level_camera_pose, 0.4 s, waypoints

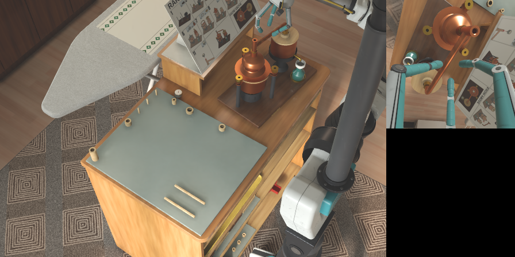R 215 1313 1364, -20 98 9, -72 -21 67, 39, tips 0 -25 199, 23 13 200, -22 13 200. Base. Camera 1615, -3 81 58, 100 4 0
R554828591480598509428479567039t500500500i500500500m500500500 B500500500

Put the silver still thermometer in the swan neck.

R532819587488597522402485510051t500494500i505503500m495503500
